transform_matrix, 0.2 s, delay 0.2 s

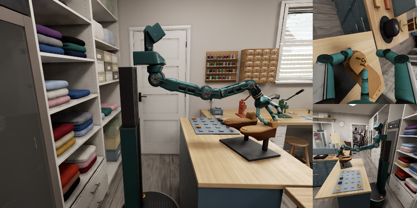R 764 -202 1137, 23 -64 -73, -71 -62 32, 68, tips 0 -43 152, 35 20 152, -37 21 153. Base. Camera 114 -1125 1433, -4 98 -21, 100 3 -2
matrix: 0.662 -0.714 0.228 0.764 -0.451 -0.622 -0.640 -0.202 0.599 0.321 -0.734 1.137; gripper: 0.068; thumb: 0.000 -0.043 0.152; index: 0.035 0.020 0.152; middle: -0.037 0.021 0.153
base: 0.000 0.000 0.000

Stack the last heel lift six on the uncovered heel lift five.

matrix: 0.676 -0.695 0.245 0.739 -0.467 -0.661 -0.587 -0.149 0.570 0.282 -0.771 1.175
